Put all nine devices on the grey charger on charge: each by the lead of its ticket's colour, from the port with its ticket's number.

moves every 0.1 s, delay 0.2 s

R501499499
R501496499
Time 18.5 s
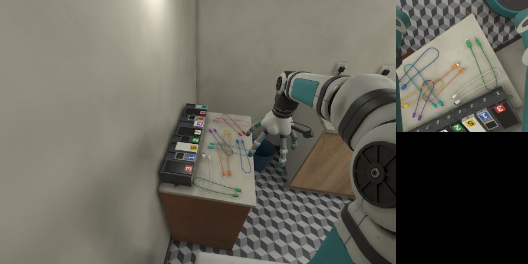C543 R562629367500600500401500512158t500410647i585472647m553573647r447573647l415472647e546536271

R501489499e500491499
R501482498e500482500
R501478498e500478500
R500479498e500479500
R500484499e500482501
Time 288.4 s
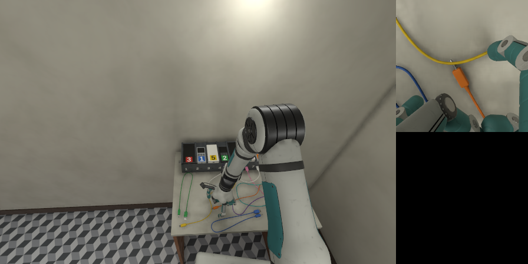C543 R519723354483598492589519542039t500528600i549484647m516522608r484522608l450484647e534567322

Ri493503499l507502499
Ri493502498l507502498
Rt500500501i493502498l507502498
Ri493502498l507502498
Ri493502498l507502498
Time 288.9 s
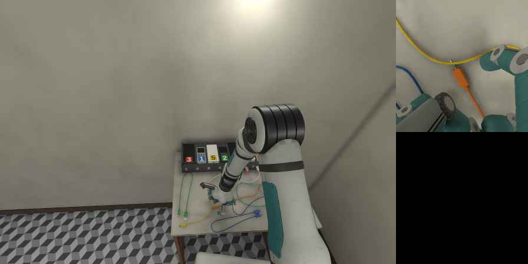C543 R519723354483598492589519542039t500528600i539487645m516522608r484522608l461487645e534567322

R500501499501501501500i492503497l508503497
R500509499500503502500i492503497l508503497
R501516499499505502500i492503497l508503497
R502514499499506503500t500500499i492502497l508502497
R501509498499506504500i492502496l508502496
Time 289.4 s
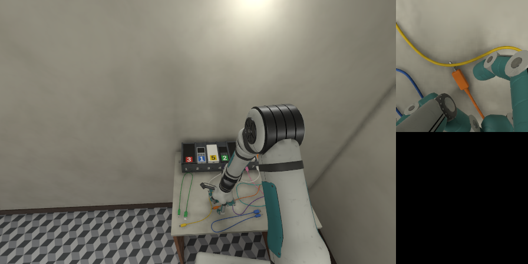C543 R519725354482598492590520540039t500528601i530491642m516522608r484522608l470490642e535568323

R501507498499505503500i492502496l508502496
R501507499500503502500i493502496l507503496
R501505499500501501500i493503496l507503496
R501502499i493503495l507503495
Ri494503495l507503495
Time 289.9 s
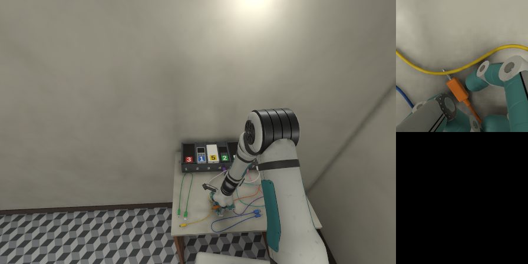C543 R519732354476597492592525531039t500528600i518494637m516522608r484522608l481494637e537574327

R500500499i494503495l507502495
Ri494502495l507502495
Ri493501495l507501495
hold
R501497499
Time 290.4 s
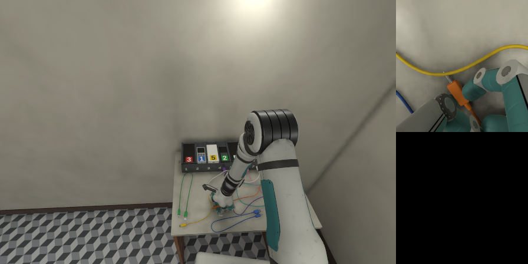C543 R518732354476597492592525531039t500528600i513497632m516522608r484522608l488497632e537575328

R501494499
R501491499
R501490499
R501490499
R501490499
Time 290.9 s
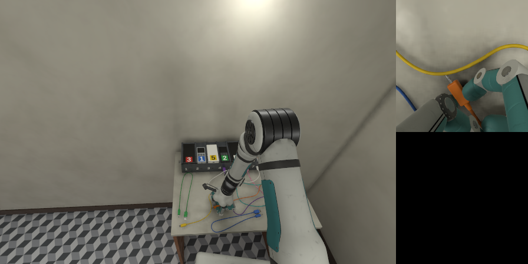C543 R519730354476597492592525531039t500528600i513497632m516522608r484522608l488497632e537573326

hold
hold
R500499499
hold
hold
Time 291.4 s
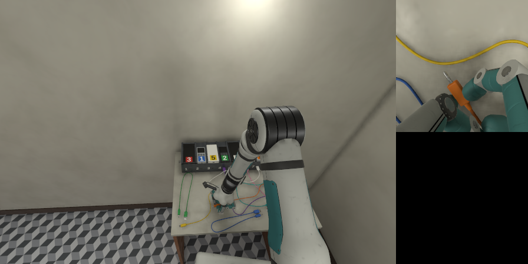C543 R519727354476597492592525531039t500528600i513497632m516522608r484522608l488497632e537570325

hold
Rm495493503r506493503
Rm496495504r504495504
R501499499m503505508r497505508
Rm506509509r493509509
Rm507509509r493510509
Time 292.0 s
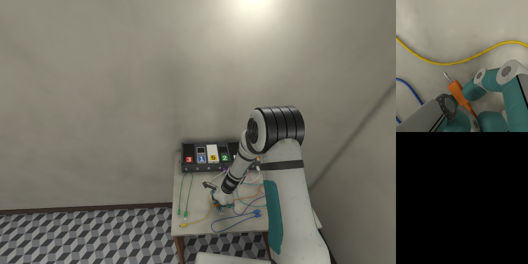C543 R518727354476597492592525531032t500528600i513497632m513518611r487517612l488497632e537570325

Rm505506507r495506507
Rm503504506r497504506
Rm503503506r497504506
Rm502503506r498504506
hold
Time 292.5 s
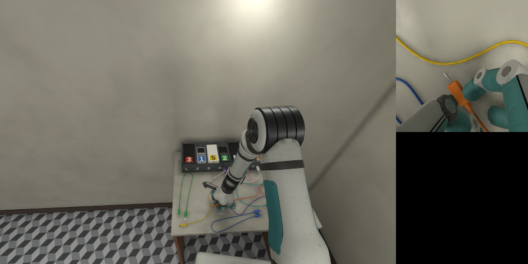C543 R519727354476597492592525531051t500528600i513497632m521529624r479529625l488497632e537570325

hold
R501497499m501502503r499502503
R501496499r498502503
R501496499m502502503
Rm502502503r498502503
hold
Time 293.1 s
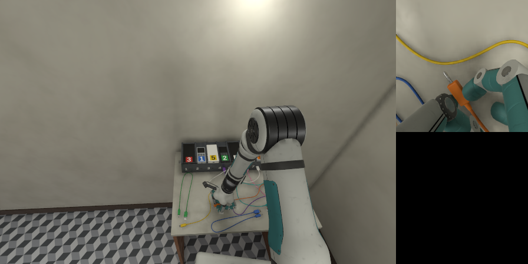C543 R519726354476597492592525531057t500528600i513497632m523533630r476533631l488497632e537569324

Rt500499499m501502503r499502503
Rm497497502r503497502
Rm497497502r503497502
Rm498496502r502496502
Rt500501501m497496502r503496501
Rm497495501r503495500
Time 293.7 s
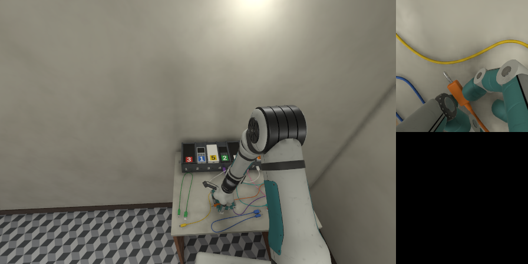C543 R519726354476597492592525531056t500527599i513497632m523533634r476533635l488497632e537569324

Rm496495500r504495500
Rm496494499r504495499
Rm496494499r504494499
Rm496494498r504494499
hold
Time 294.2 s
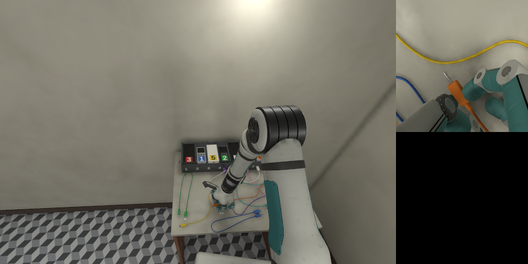C543 R519726354476597492592525531045t500528600i513497632m519526636r481527636l488497632e537569324

hold
Rm497496501r503496501
hold
Rm496495498r504494497
Rm495494496r505493496
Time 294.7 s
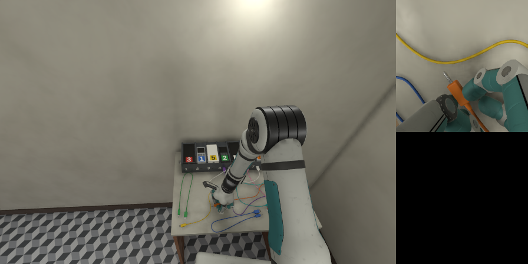C543 R519726354476597492592525531037t500528600i513497632m515520634r485521635l488497632e537569324

Rm495494496r505493495
Rm496494497r504494497
Rm496494497r504494497
Rt500499499m496494497r504495497
hold
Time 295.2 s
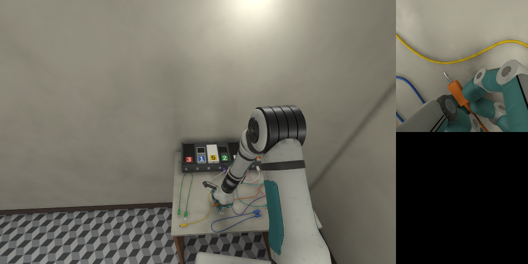C543 R519726354476597492592525531024t500528600i513497632m509513631r491513631l488497632e537569324

hold
hold
R491497496t500500501
R484494494500501499500
R492487499500507499500m497497498
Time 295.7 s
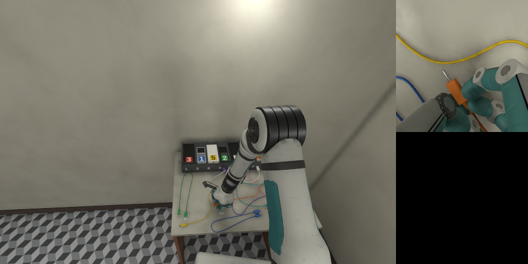C543 R517725353476597492592525531020t500527599i513496632m509510631r491510631l487496632e536569323

R507482507501516499500
R527483515501525498500
R541487520500531498500
R546489522500534499500
R547489522501535499500
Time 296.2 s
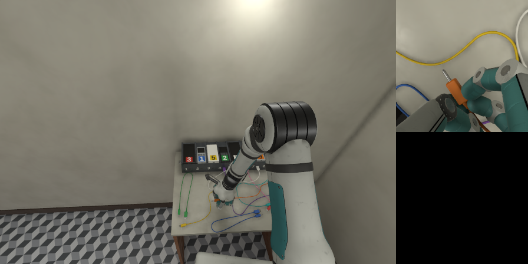C543 R525718359478598501597522497020t500527600i513496632m509510631r491510631l487496632e541563319

R547489522501536499500
R546490522501536500500
R546490522502535500500
R547490522502535501500
R547490522503534501500
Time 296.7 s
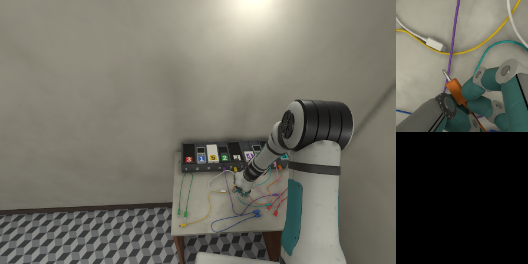C543 R550713372484597516574523436020t500528600i513496632m509510631r491510631l487496632e553561316

R546490522504532501500
R545491523504530502500
R544492525505528502500
R540496529505525502500
R533501532505520501500
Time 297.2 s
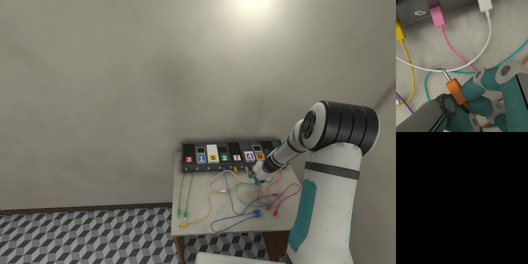C543 R573709384492596528529529409020t500527600i513496632m509510631r491510631l487496632e561561315

R519505529504513501500
R506507521503506501500
R500505510502502500500
R499501502
hold
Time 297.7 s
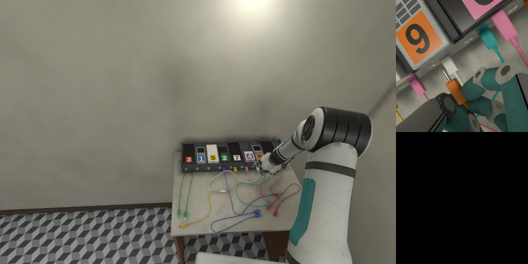C543 R585711399499593536503536407020t500528600i513496632m509510631r491510631l487496632e566569320

hold
hold
R500499503500501500500
R500499507
R500499507
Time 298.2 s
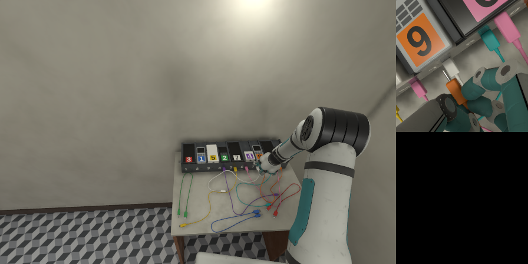C543 R585711400499593536503536407020t500527600i513496632m509510631r491510631l487496632e566569320

R500499505
R500499504
R500499503
R500498503
R500498504
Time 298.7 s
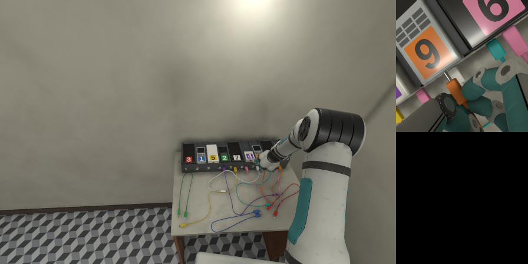C543 R585711403499593536502536407020t500528600i512496632m509510631r491510631l487496632e566571322

R500498505
R500498505
R500498506
R500498507
R500498507
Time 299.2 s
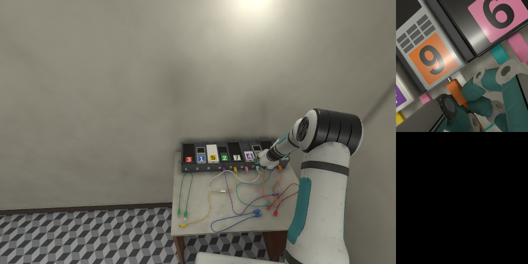C543 R585711405499593536502536407020t500527600i512497632m509511632r491511631l487497632e566572323

R500497507
R500497508
R500497509
Rm497495497l507499496
hold
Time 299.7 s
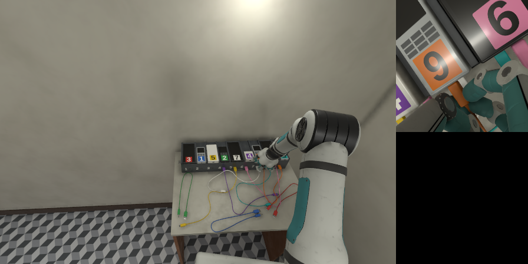C543 R584710407499594535502535406023t500528600i513498632m509513632r492513631l487498632e565573324

R501498507501500500500
hold
hold
R500498503t500500499
R501499499i496500497m498496498r502497498l504499498
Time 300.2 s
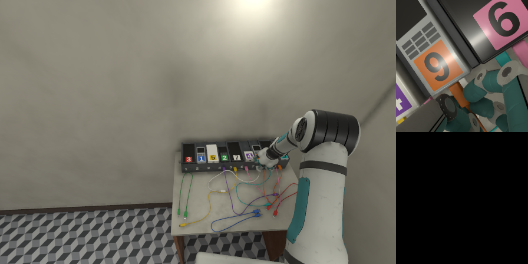C543 R585710407499594535502535406023t500527600i513499632m509513632r492513631l487499632e566573324

Rt500500499
Rt500500499l504501497
Rm498498499
Rt500500501
Ri502499500m501502500r499502500l498499500
Rt500500502
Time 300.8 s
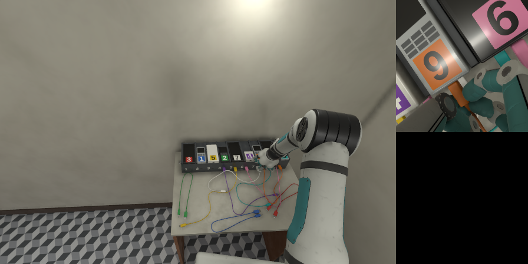C543 R585710406499593536502536407022t500528598i513498632m509512632r491512631l487498632e566572323

Rr499502500
Rt500500499i504499503m503503503r497504503l496498503
R500499499i504498503m503503503l496498503
Ri504498503m503503503r497503503l496498503
Rt500500499i504498503m503504503r497503503l496498503
Ri504498503m503504502r497504502l496498503
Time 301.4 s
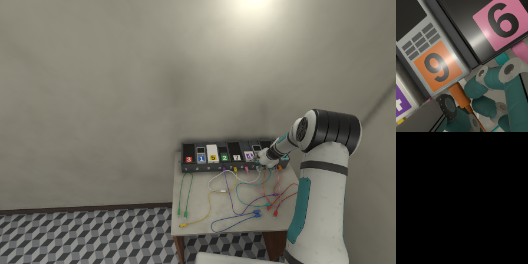C543 R585710406499593536502536407028t500528599i516496634m512516634r489516633l484496634e566572323

Ri504498503m503504502r497504502l496498503
Rt500500501i505498502m503504502r497504502l496497502
Rt500500502i505498502m503504502r497504502l496497502
Ri505499502m503504502r497504502l496496502
Ri505499502m503504502r497504502l496496502
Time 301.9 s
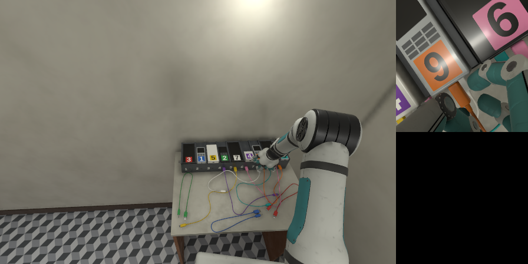C543 R585710406499593536502536407038t500528598i523493638m516521637r484522637l479494637e566572323

R500499499i520494506m512517506r488517506l481490507
R500495496i520493506m512517505r488517505
R500490492i521493505m512518504r487517504l481489506
R501483488i521493502m513518502r487518502l480489504
R501477484i522493501m513518500r487518500l479491502
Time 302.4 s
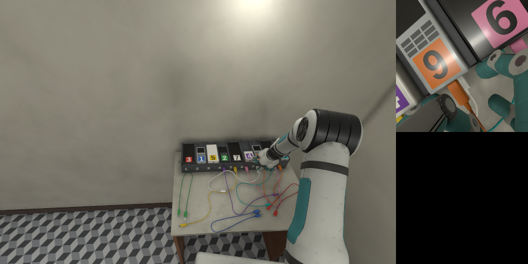C543 R585709405499593536503536407064t500528600i541488644m527537644r473537643l464488643e565570321

R501471482i522492499m512516500r489515500l477495501
R501468483i517494499m508511500r493509501l477496499
R501470487i511496500m504506501r497505502l484498499
R501476491m503504502r498503502l489498500
R501487495i505498501m502503502r498504502l493498501
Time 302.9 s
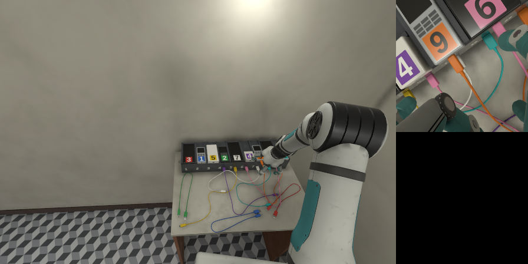C543 R585695397499593536502536407099t500528600i570478645m543559645r457558645l433478646e563558311

R500496498i505498501m503504501r497504501l494498501
Ri505498501m504505500r496505501l494498500
Rm503505500r496505500
Rt500497515i484505499m492489499r508489499l515505499
Rt500481540i455514481m473463481r526464481l544514481
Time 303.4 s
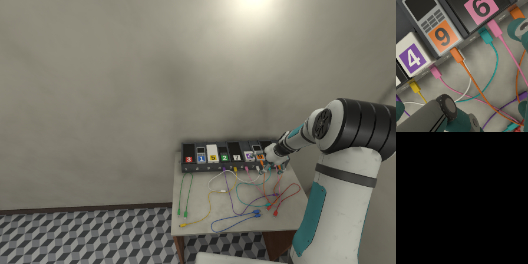C543 R585690396499593536502536407110t500528600i579474647m548565647r453565647l422475647e563556309

Rt500476542i450516464m469457464r531458464l550516464
Rm478470466
Rt500489510
Rt500495503l503501493
Rt500496502i498501495m499499495r500499495l502501496
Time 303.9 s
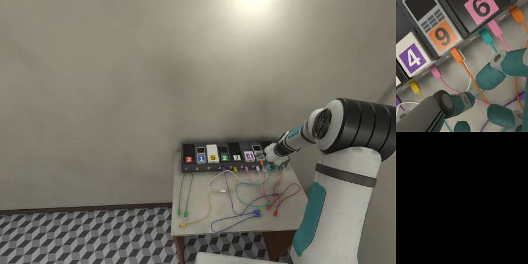C543 R585690396499593536502536407029t500507642i529490618m518525618r482525618l470490618e563556309

Rr500499497
hold
Rt500507494i492503503l508503503
Rt500521479i492503503l508503503
Rt500520479i502499507l498499507
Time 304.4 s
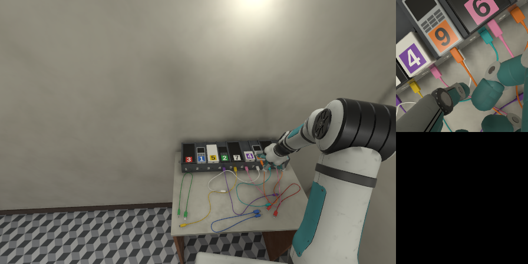C543 R585690396499593536502536407021t500502645i525492609m516522608r484522609l475492610e563556309

Rt500516479i507497508l493497508
Rt500509481i509497509l491497509
Rt500506481i506498507l494498507
Rt500504481i504499507l496499507
Ri504499506l496499506
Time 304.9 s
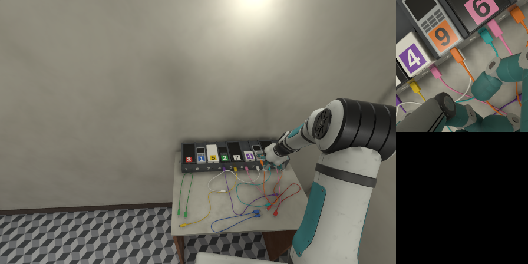C543 R585690396499593536502536407038t500526613i528491620m516522608r484522609l472491621e563556309

Ri504499506l496499506
Ri504499506l496499506
Ri504499506l496498506
Ri504499506l496498506
Ri504498505l495498505
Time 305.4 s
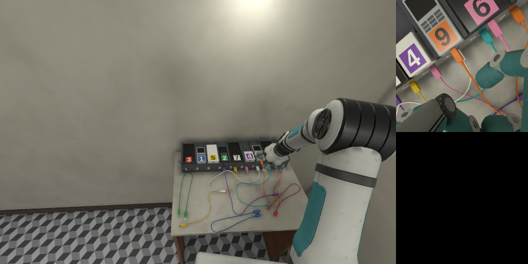C543 R585690396499593536502536407039t500528600i534489630m516522608r484522609l466489630e563556309

R499499499500501500500i505498505l495499505
R492498497501505502500i505498505l494499505
R482498495503511505500i505498505l495498505
R467504493504522509500i505498505l494498504
R456511491505531512500i506498504l494498504
